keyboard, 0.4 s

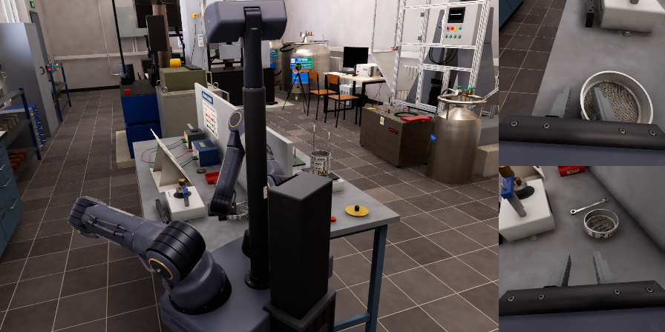R -138 728 1362, -5 58 82, 100 0 7, 35. L -354 818 1255, -27 58 77, 95 0 33, 35. Base. Camera 848, -1 36 93, 100 4 0

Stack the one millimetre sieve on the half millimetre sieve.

L> x35
